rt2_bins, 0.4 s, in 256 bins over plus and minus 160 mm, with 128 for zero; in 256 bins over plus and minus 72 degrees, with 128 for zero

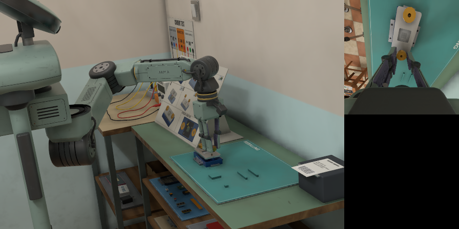R 659 50 74, 1 0 -100, 98 22 1, 24. Camera 111 -1446 638, 26 92 -27, 95 -30 -11

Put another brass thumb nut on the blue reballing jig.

0 127 129 125 128 128 128 211
